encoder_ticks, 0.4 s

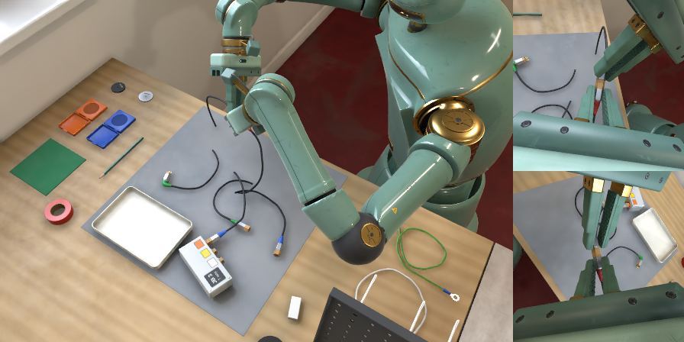R joints 118 15 -75 85 -101 80 -79, 605 90 142, 5 64 -77, 79 45 43, 12. L joints 108 47 -58 110 -112 98 -24, 587 129 144, 23 -53 -82, -85 -52 10, 13. Torso joints 80. Camera 594 825 885, -3 -60 -80, -100 5 0
3393,2216,1197,3012,903,2961,1144,12,3279,2587,1383,3300,776,3160,1780,13,80

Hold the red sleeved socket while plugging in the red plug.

3393,2218,1197,3011,905,2962,1140,29,3279,2587,1383,3300,776,3161,1780,0,80
